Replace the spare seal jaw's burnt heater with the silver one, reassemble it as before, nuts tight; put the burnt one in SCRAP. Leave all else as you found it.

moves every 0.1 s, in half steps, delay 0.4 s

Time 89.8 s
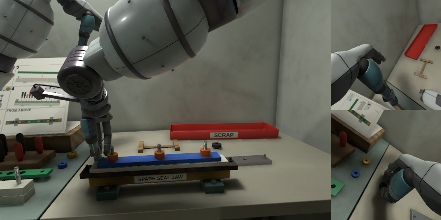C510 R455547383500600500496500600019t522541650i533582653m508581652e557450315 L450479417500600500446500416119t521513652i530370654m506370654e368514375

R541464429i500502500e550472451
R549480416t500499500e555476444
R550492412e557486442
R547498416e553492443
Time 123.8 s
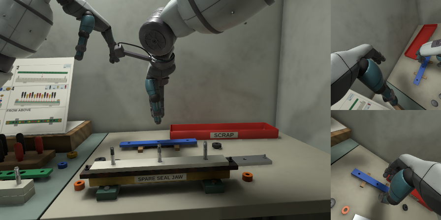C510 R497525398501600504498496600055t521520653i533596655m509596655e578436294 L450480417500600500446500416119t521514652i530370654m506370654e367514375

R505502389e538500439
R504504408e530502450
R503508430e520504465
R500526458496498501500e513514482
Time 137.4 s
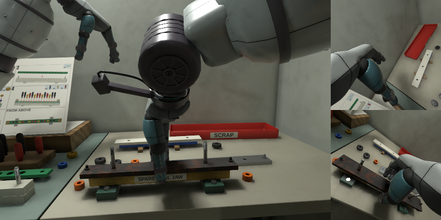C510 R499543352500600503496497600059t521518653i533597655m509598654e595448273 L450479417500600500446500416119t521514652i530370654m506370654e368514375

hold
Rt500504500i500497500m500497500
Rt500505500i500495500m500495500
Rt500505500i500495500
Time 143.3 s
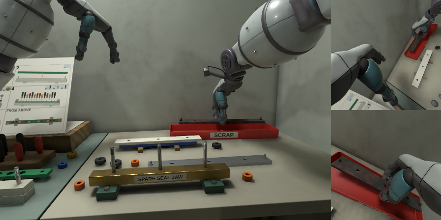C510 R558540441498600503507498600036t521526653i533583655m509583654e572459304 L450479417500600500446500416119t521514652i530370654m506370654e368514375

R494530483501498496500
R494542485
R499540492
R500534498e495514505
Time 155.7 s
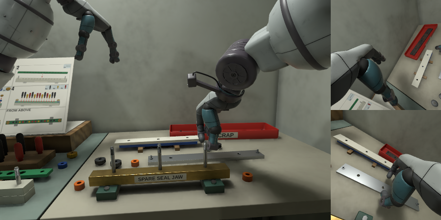C510 R530545385490599503496497600027t523525640i524591640m508555591e598450269 L450479417500600500446500416119t521513652i530370654m506370654e368514375

R500508500
R500508500i500503500
R500506500
hold
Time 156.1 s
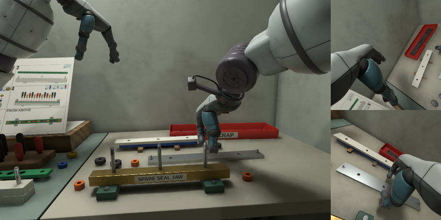C510 R530547385490599503496497600028t523524639i524591639m509555592e598451269 L450479417500600500446500416119t521514652i530370654m506370654e368514375

hold
hold
R499514504500500502500
R499528506
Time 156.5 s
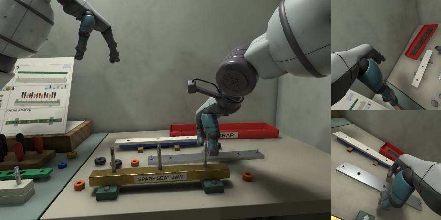C510 R530549385490599503496497600032t523522636i524594638m508555593e598452269 L450479417500600500446500416119t521514652i530370654m506370654e368514376

R499536504
R500534502
R500526500e497512506
R500518500e497508506
R500514500
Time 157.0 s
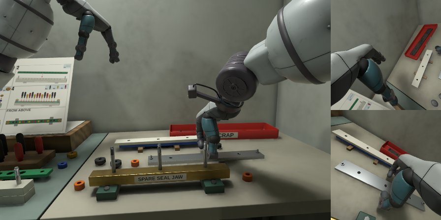C510 R530553386489599503496497600032t523522636i524594638m508555593e597454270 L450479417500600500446500416119t521514652i530370654m506370654e368514376

hold
hold
Rt500499502
Rt501502499i500498497
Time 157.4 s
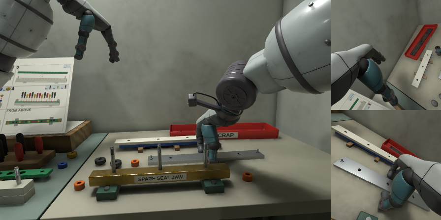C510 R530556386489599503496497600032t523522635i524595638m508555593e597456271 L450479416500600500446500416119t521514652i530370654m506370654e368514375

Rt501505498i501495497
Ri501495498
Rt500503500i500496500
Ri500495500
Rt500505501i500495500
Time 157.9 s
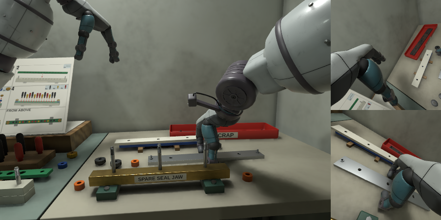C510 R530556386489599503496497600032t523522635i524594638m508555593e597456271 L450479416500600500446500416119t521514652i530370654m506370654e368514375

Ri500499500
Rt501500500i500499499
Rt501504499i501494498m500500498
Rt501509498i502489496m500499496
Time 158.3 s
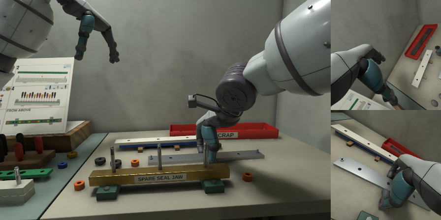C510 R530557386489599503496497600024t524526633i525588635m508555593e597457271 L450479417500600500446500416119t521514652i530370654m506370654e368514375

R500504500t501513497i502486495
R500490500m500500496
R500470500t501514496i502486495m500500496
R500440502m500500496
R500418500m500500496e500444490
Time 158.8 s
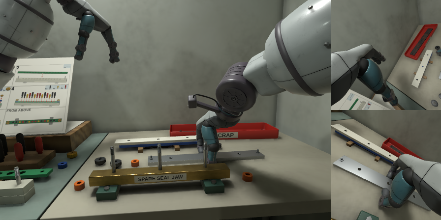C510 R530557386489599503496497600021t524528633i525586635m508554590e597457271 L450479417500600500446500416119t521514652i530370654m506370654e368514375

R498404498e500436488
R497406495m500500496e498436484
R487412490e498446484
R475420480m500501497e498454484
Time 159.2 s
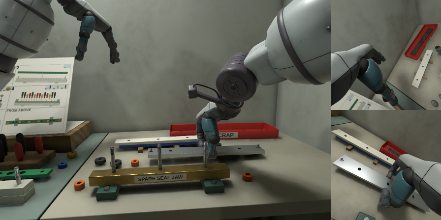C510 R530549386489599503496497600020t524529634i525585635m508554585e597454270 L450480417500600500446500416119t521514652i530370654m506370654e368514376

R457436465e498462486
R440454453e498470490
R428476441e499484494
R421488435e495494503
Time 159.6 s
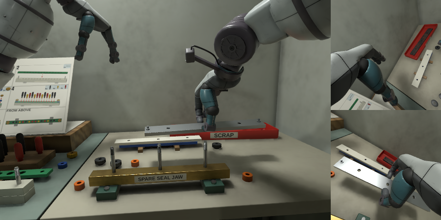C510 R528531384489599503496496600020t524529634i525585635m508554581e597442267 L450480417500600500446500416119t521514652i530370654m506370654e368514375

R419496435e497502508
R420498437e496502512
R435500448500502500500e494502515
R451504460e494504515
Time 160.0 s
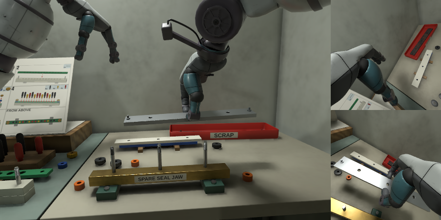C510 R516523373489599503496496600021t524529634i525585635m508555580e597436264 L450479417500600500446500416119t521514652i530370654m506370654e368514375

R473516478e496514514
R487524490e499514510
R496518497
hold
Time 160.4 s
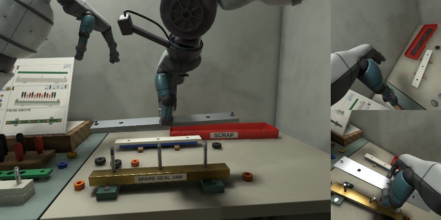C510 R501523361490599504497496600021t525529634i525585635m508555580e597436266 L450479417500600500446500416119t521514652i530370654m506370654e368514375

R500496500
hold
R500498498498500502500
R502500488492498501500
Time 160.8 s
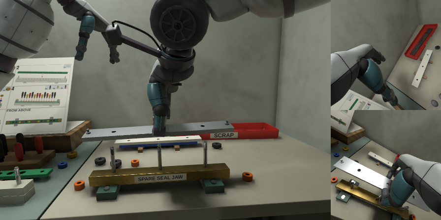C510 R498527359489599503497496600021t525529634i525585635m508555580e596439268 L450480417500600500446500416119t521513652i530370654m506370654e368514376

R501502478486498502500
R500502472482500501500
R500504474482500501500
R501508482486498502500
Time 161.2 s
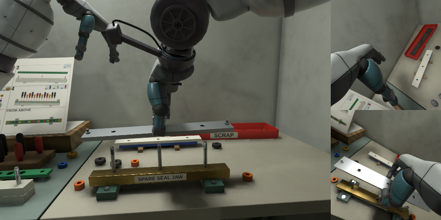C510 R498527359489599502497498600021t525529634i525585635m508555580e596439268 L450479417500600500446500416119t521514652i530370654m506370654e368514376

R501512492492500501500e497498506
R500508498e495496507
hold
hold
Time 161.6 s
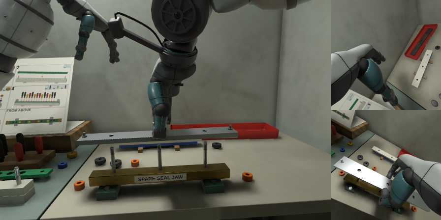C510 R498529353488599490496509599021t525529634i525585635m508555580e596436268 L450479417500600500446500416119t521514652i530370654m506370654e368514376

hold
hold
hold
R502502498
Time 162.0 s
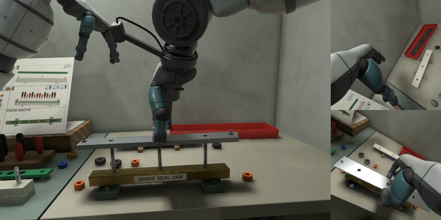C510 R498530352488598488496512599021t525529634i525585635m508555580e595436269 L450480417500600500446500416119t521514652i530370654m506370654e368514375

R502508498
R500510498
R500508500
R500508500
R500508500
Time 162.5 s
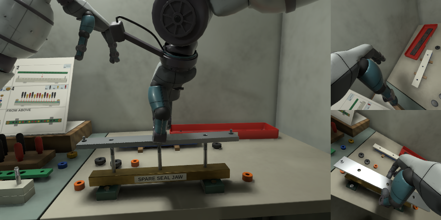C510 R498530352488599488496512599021t525529634i525585635m508555580e595436269 L450479417500600500446500416119t521514652i530370654m506370654e368514375

hold
R500500500t500514494m500501499
hold
hold
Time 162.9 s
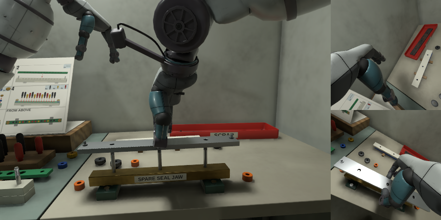C510 R498533352488598488496512599021t525529634i525585635m508555580e595438269 L450479417500600500446500416119t521514652i530370654m506370654e368514375

R500500500
R498504500
R498506500
R500508500
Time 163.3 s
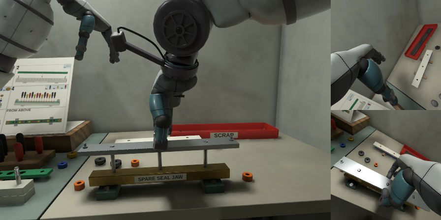C510 R498534352488598488496512599021t524529634i525585635m508556579e596439269 L450479417500600500446500416119t521514652i530370654m506370654e368514375

R500508500
R500508500
hold
hold
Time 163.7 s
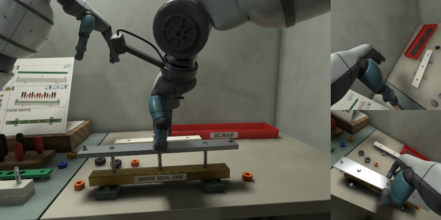C510 R498535352488599488496512599021t524529634i525585635m508556579e595439270 L450479417500600500446500416119t521514652i530370654m506370654e368514375

hold
R500494500
R500490500
R500490500
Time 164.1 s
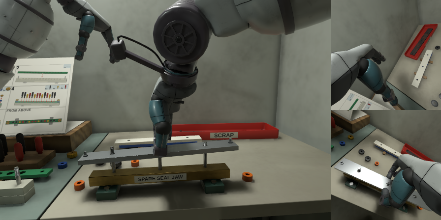C510 R498537352488598488496512599021t524529634i525585635m508556579e596441270 L450479417500600500446500416119t521514652i530370654m506370654e368514375

R500490500
Ri502487496e498490500
hold
hold
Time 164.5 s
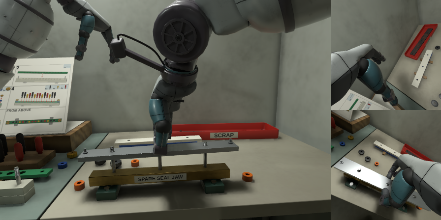C510 R498536352488599488496512599021t524529634i525585635m508556579e596441270 L450479417500600500446500416119t521514652i530370654m506370654e368514375

hold
R500498498504500501500
R498500498506500501500
R498504498
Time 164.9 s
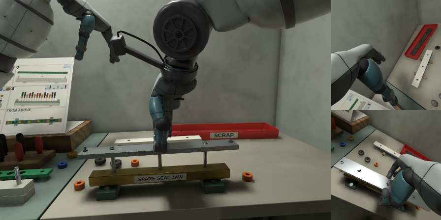C510 R498535352488599488496512599021t524529634i525585636m508556579e595439270 L450479417500600500446500416119t521514652i530370654m506370654e368514375

R500506500502500500500
R500504500
hold
R500498500
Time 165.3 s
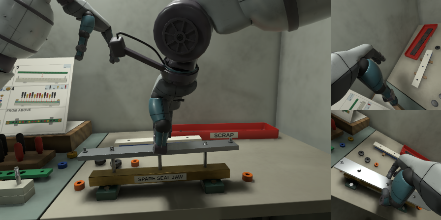C510 R498536352487599490496509600021t524529634i525585636m508556579e596441269 L450479417500600500446500416119t521514652i530370654m506370654e368514375

hold
R500500500
R500510500
R500522500
R500530500e499518508
R500530500e499516510
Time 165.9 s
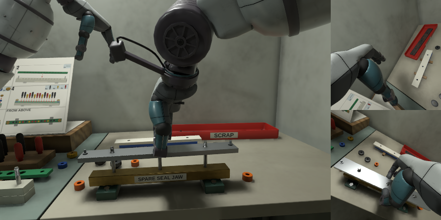C510 R498537352487599491496509600021t524529634i525585636m508556579e596442269 L450479417500600500446500416119t521514652i530370654m506370654e368514375

R500524500e499518506 Le502500500
R500518498e502518502 Le500498500
R500510498e500510500 Le496498499
Re500500500
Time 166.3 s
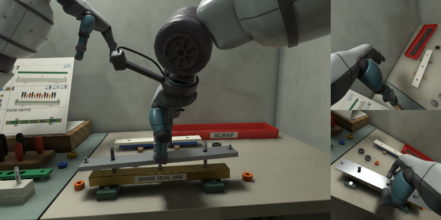C510 R498541352487599491496509600021t524529634i525585636m508556579e596445270 L450479417500600500446500416119t521514652i530370654m506370654e368514375

hold
hold
R500500500500502500500t500512496i502490496
Rt501509500i501495503m500498505
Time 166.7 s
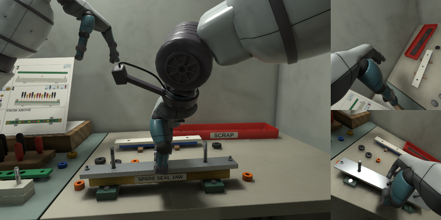C510 R498546352487599491496509600021t524530634i525585636m508556579e596448271 L450479417500600500446500416119t521514652i530370654m506370654e368514375

R500498500500500500500t502499512i500511515m499497527
Rt496476519i501532518m498519559
Rt498463517i507537512m500558566
Rt498465506i507526502m501567544
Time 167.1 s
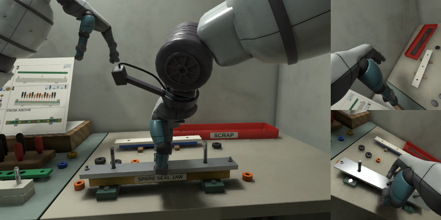C510 R498546352487599491497509600021t524530634i525585636m508556579e596448271 L450479417500600500446500416119t521514652i530370654m506370654e367514375

Rt500480499i506509499
Rt500490498i503505499m502553514
Rm503552509
Rm503557507
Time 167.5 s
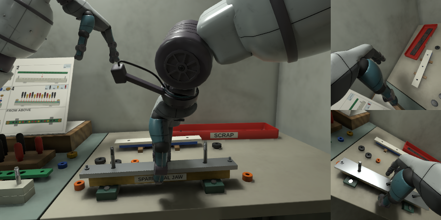C510 R498545352487599491497509600046t522516651i525610655m507556621e596447271 L450479417500600500446500416119t521514652i530370654m506370654e367514375

Rm503561505
Rm500513498
Rm499492502
R499496496m499487503
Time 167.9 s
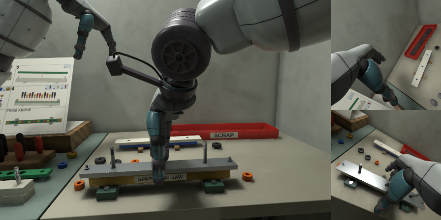C510 R498541352489599494497506600100t522488652i533628654m508588645e596446270 L450479416500600500446500416119t521514652i530370654m506370654e367514375

Rm499491502
hold
hold
hold
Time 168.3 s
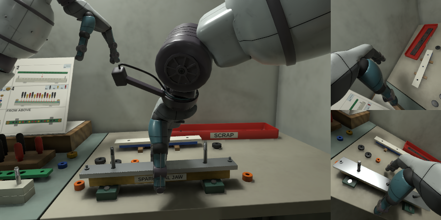C510 R498546352487599491497509600119t522487652i534630654m510639653e596448271 L450479417500600500446500416119t521514652i530370654m506370654e367514375

hold
hold
hold
hold
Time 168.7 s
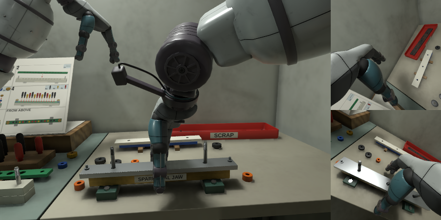C510 R498546352487599491497509600119t522487652i534630654m509630655e596448271 L450480417500600500446500416119t521514652i530370654m506370654e367514375

hold
hold
hold
hold
hold
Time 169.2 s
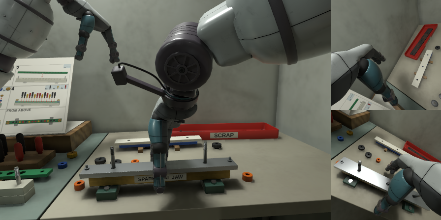C510 R498546352487599491497509600119t522487652i534630654m509630655e596448271 L450479417500600500446500416119t521514652i530370654m506370654e367514375

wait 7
R500480500t500508502i500494501m500497500
R500456500t500511502i500491501m500494500
R500432500t500513501i500489501m500491500e500448484
R500422500t500512500i500490500m500490500e496436483
R500424502t499509500i500490500m500489500e494440485
R501436508t499509500i500490500m500489500
R499462520500500498500t500510500i500489500m500489500
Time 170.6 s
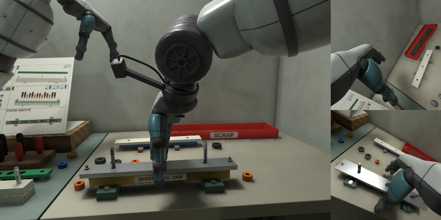C510 R498542352487599491497509600112t522493653i534623655m509627655e597446270 L450479417500600500446500416119t521513652i530370654m506370654e367514375

R500482538t500510500i500489500m500489500
R498494564503500496500t500509500i500489500m500490500
R497500587505500495500t500508500i500496500m500490500e470494554
R495500600507500493500t500501500i500496500m500495500e462492563
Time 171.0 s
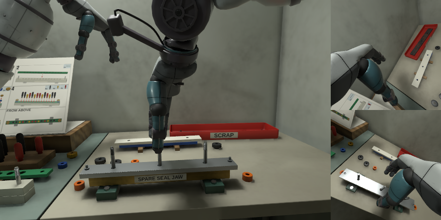C510 R498526353487599491497508600085t521507654i533610655m509614655e596434267 L450479417500600500446500416119t521514652i530370654m506370654e368514375

R494500604507500493500t500502500i500497500m500495500e460500565
R496500607507498493500t500500499i500499500m500499500e458506564
R498502609507498493500t501509499i500496499m500495499e456510564
R498500609509500493500t500501500i500499500m500498500e454510562
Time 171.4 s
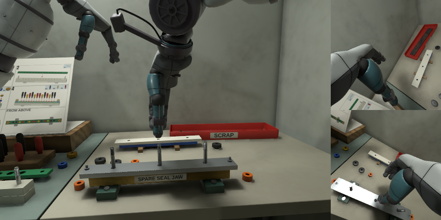C510 R498524365490599493497507600060t521518654i533597655m509600655e591433274 L450479417500600500446500416119t521514652i530370654m506370654e368514375

R496504605509500493500t500504500i500497500m500497500e457512556
R496514594509500493500t499498500i500501500m500501500e455518556
R496526580507500495500e463524547
R497546558505500497500t500498500e472540540
